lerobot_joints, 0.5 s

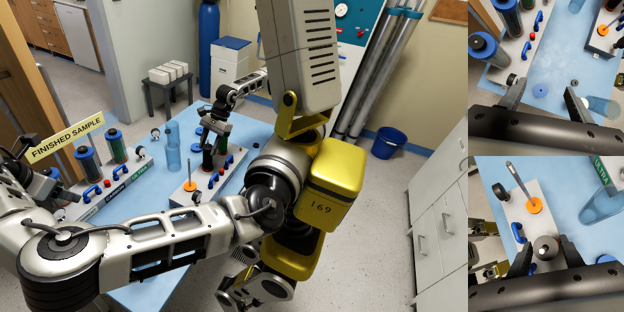R joints 95 54 -97 128 -86 58 -9, 356 -85 142, 7 47 -88, 99 -16 0, 48. L joints 119 59 -122 73 -47 80 -73, 507 341 221, 8 -46 -88, -99 -17 0, 67. Torso joints 439. Base. Camera -17 498 717, 31 -69 -66, -88 -47 8
{"right_j1.pos": 94.6, "right_j2.pos": 54.2, "right_j3.pos": -96.6, "right_j4.pos": 127.9, "right_j5.pos": -85.5, "right_j6.pos": 58.1, "right_j7.pos": -8.6, "right_grip.pos": 44, "left_j1.pos": 119.2, "left_j2.pos": 58.6, "left_j3.pos": -121.6, "left_j4.pos": 72.6, "left_j5.pos": -47.3, "left_j6.pos": 79.9, "left_j7.pos": -73.4, "left_grip.pos": 61, "t1.pos": 439.4, "forward.pos": 0.0, "left.pos": 0.0, "turn_left.pos": 0.0}

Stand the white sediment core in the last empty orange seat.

{"right_j1.pos": 103.5, "right_j2.pos": 59.2, "right_j3.pos": -89.3, "right_j4.pos": 124.6, "right_j5.pos": -76.4, "right_j6.pos": 67.8, "right_j7.pos": -1.8, "right_grip.pos": 44, "left_j1.pos": 121.1, "left_j2.pos": 76.4, "left_j3.pos": -122.8, "left_j4.pos": 96.5, "left_j5.pos": -56.8, "left_j6.pos": 77.1, "left_j7.pos": -72.1, "left_grip.pos": 48, "t1.pos": 439.4, "forward.pos": -0.1, "left.pos": 0.0, "turn_left.pos": 0.0}
